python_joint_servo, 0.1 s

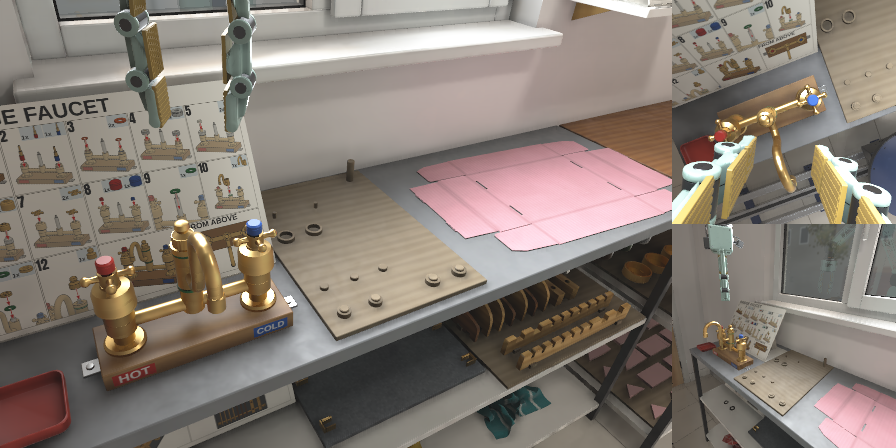R joints -42 33 104 0 42 71, 585 503 1122, 1 1 -100, -49 -87 -1, 60. Torso joints 231. Camera 109 617 1303, 71 -42 -56, -48 -87 5
arm.servo_j([-0.735, 0.582, 1.819, 0.003, 0.728, 1.240])
arm.gripper.move(0.060)
torso.move(0.231)

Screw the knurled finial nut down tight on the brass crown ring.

arm.servo_j([-0.736, 0.566, 1.819, 0.003, 0.761, 1.241])
